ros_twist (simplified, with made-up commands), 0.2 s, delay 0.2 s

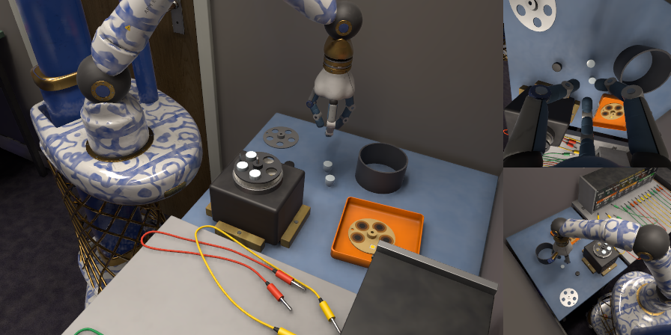R 385 376 905, 0 -1 -100, 98 20 -1, 28, tips 0 -22 147, 19 11 147, -19 11 146. Base. Camera 921 -311 1516, -58 49 -65, 65 76 -1

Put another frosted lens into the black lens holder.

twist: {linear: {x: -0.001, y: 0.003, z: -0.139}, angular: {x: 0.00, y: 0.00, z: 0.00}}
gripper: {position: 0.028}
thumb: {thumb_x: 0.000, thumb_y: 0.000, thumb_z: 0.000}
index: {index_x: 0.000, index_y: 0.000, index_z: 0.000}
middle: {middle_x: 0.000, middle_y: 0.000, middle_z: 0.000}
cmd_vel: {linear: {x: 0.000, y: 0.000}, angular: {z: 0.00}}
